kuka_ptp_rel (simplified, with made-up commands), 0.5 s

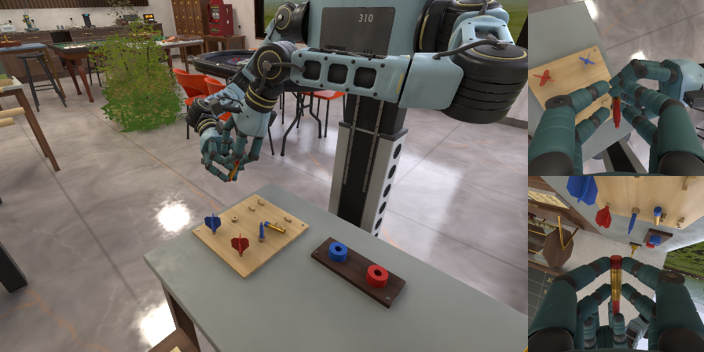R joints 16 38 -29 100 -82 51 7, 488 -61 146, 25 90 -37, -94 15 -29, 8, tips 19 -12 131, 19 12 130, -19 12 130, -19 -12 130. L joints 79 26 -83 98 77 -66 140, 493 -39 202, 19 -42 -89, -40 -86 32, 15, tips 19 15 131, 19 -15 131, -19 -15 131, -19 16 131. Torso joints 746. Base. Camera 828 403 487, -59 -61 -53, -71 70 -2

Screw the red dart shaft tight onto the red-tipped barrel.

R: GRIP(0.0)
L: PTP_REL {A1 -1.08, A2 0.26, A3 0.96, A4 0.13, A5 -0.80, A6 -0.54, A7 8.84}
L: GRIP(14.7)
